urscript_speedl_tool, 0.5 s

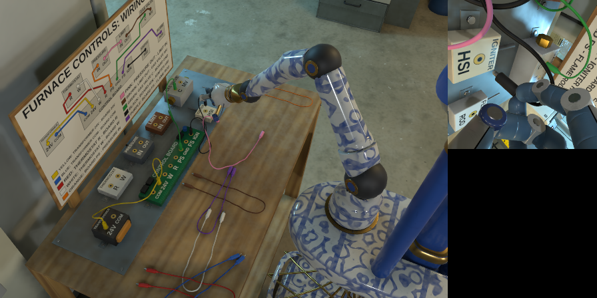R -60 1123 1165, -61 61 51, -44 -79 42, 13, tips 0 29 102, 7 -2 141, -8 -1 141. Base. Camera 2071, 1 77 63, 100 -1 0

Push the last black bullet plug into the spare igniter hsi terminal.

speedl(in_tool([0.000, -0.012, 0.020, 0.01, -0.01, 0.02]), a=5)
rq_move(230)
set_thumb([0.000, 0.000, 0.000])
set_index([0.000, 0.000, 0.000])
set_middle([0.000, 0.000, 0.000])
set_base([0.000, 0.000, 0.000])
